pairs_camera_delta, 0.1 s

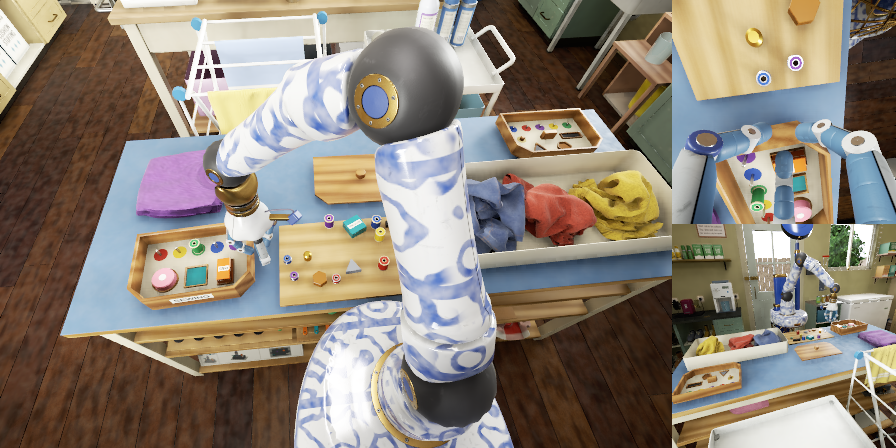R -166 56 718, 1 60 80, -51 69 -51, 26, tips 0 -22 145, 18 11 144, -17 10 145. Base. Camera 737, 0 -54 -84

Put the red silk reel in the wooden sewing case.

position x=+45 y=-2 z=+1 rotation rx=-1.0 ry=+13.3 rz=+19.4 grip=+8 thumb thumb_x=+0 thumb_y=-4 thumb_z=+2 index index_x=+4 index_y=+2 index_z=+2 middle middle_x=-4 middle_y=+2 middle_z=+2 | base forward=+0 left=+0 turn_left=+0.0
